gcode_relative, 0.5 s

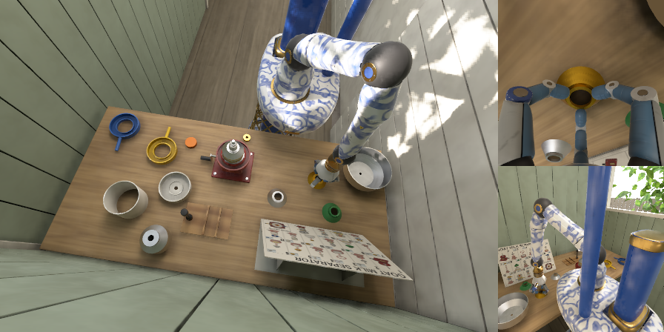R 347 199 19, 0 0 -100, 92 39 0, 37, tips 0 -27 132, 23 13 132, -23 13 131. Base. Camera 735 -108 942, -39 0 -92, -16 99 6

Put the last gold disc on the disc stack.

G91 G1 X0.9 Y-3.0 Z62.7 A0.0 B0.0 C0.0 S21.2
M100 (index) -1.5 -0.5 -1.0
M100 (middle) 1.1 -1.6 -0.2
